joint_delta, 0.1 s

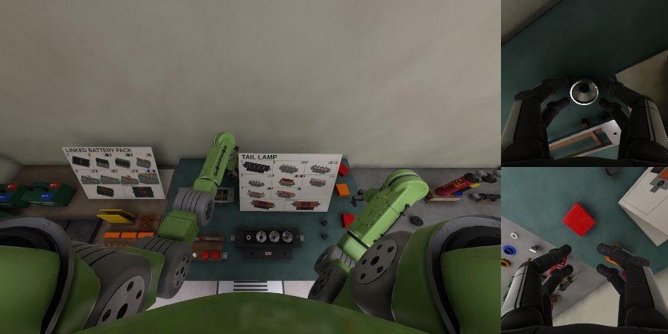R joints 45 -10 30 98 126 141 41, 355 -475 126, 11 -11 -99, 78 63 1, 37, tips 18 -27 147, 18 27 147, -18 27 147, -18 -27 147. L joints -10 16 36 34 34 -104 103, 577 104 29, 0 -1 -100, -50 -87 1, 48, tips 18 32 146, 18 -32 146, -18 -32 146, -18 32 146. Torso joints 837. Base. Head 0 57. Camera 104 -1 821, 54 0 -84, 0 -100 0

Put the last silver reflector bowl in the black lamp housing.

R500500500500500500500499i500500500m500500500r500500500 L500499500501500500500498t500498500i500502500m500502500r500498500 B500500500 E500499
